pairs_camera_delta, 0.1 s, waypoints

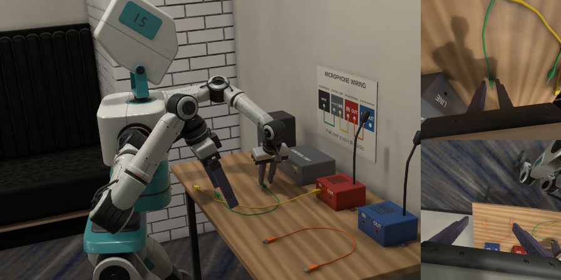R 36 136 1383, 40 84 37, -27 -28 92, 128. L 212 155 2050, -5 74 67, -95 16 -26, 27. Base. Camera 1609, -7 -95 -31

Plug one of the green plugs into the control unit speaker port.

R: position x=+0 y=-1 z=+0 rotation rx=-0.1 ry=-0.3 rz=+0.6 | L: position x=-2 y=+15 z=+14 rotation rx=+0.0 ry=-0.5 rz=-0.2 | base forward=+1 left=+0 turn_left=+0.0
